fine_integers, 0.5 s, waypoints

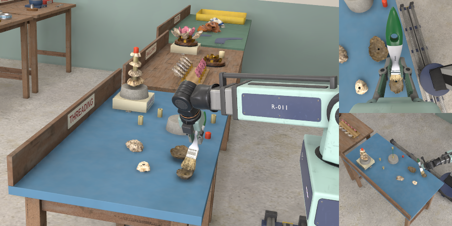R 474 -334 112, -11 -56 -82, -98 20 0, 19. Base. Camera 299 1162 730, 17 -93 -33, -98 -20 7
47446,-33354,11207,16600,-20248,5236,1871,0,0,0

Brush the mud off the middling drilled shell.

47630,-32426,11017,16579,-20205,5272,6,0,-3,0
